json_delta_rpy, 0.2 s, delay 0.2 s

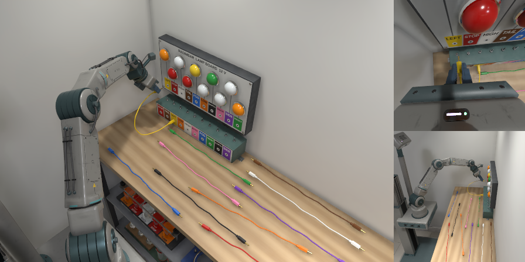R 649 405 175, 57 -1 -82, -2 -100 1, 11. Base. Camera -49 -486 960, 54 50 -68, 69 -73 1

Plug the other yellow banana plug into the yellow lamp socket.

{"arm": {"position": {"x": 6.3, "y": 0.6, "z": -0.7}, "grip": 0.00}}
